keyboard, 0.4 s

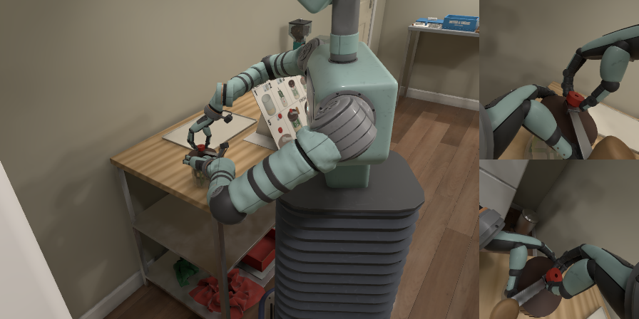R -159 631 1106, 1 100 0, -99 1 -15, 20, tips 13 23 104, 20 55 105, 6 56 105. L -160 675 1099, 7 37 93, 100 1 -7, 81, tips 12 17 100, 19 -92 102, 4 -92 104. Base. Camera 779, -2 53 85, 100 4 0

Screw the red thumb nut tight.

R> a1 r1 e40 j1 x15 thumb 0 1 0
